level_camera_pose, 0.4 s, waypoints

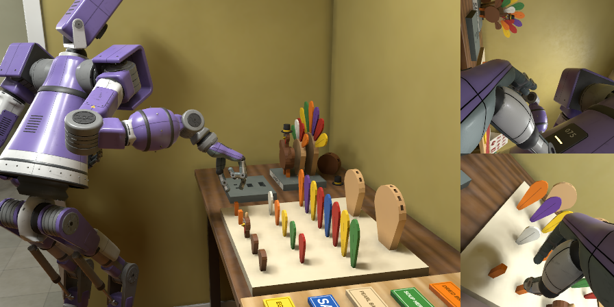R 0 458 1303, 10 98 -20, 99 -8 14, 13, tips 15 27 125, 15 66 125, 6 43 74, -10 40 66. L -533 404 1604, 18 -70 -70, -98 -4 -21, 96, tips 15 12 123, 21 -106 124, 4 -106 125, -13 -107 122. Base. Camera 583, -1 27 96, 100 3 0
R500614576510598480599492514013t500500500i500500500m500500500r500500500 L367601651518430430402496479096t500500500i500500500m500500500r500500500 B500500500

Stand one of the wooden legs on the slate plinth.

R500615576510598481599492515013m500499500 B499502528
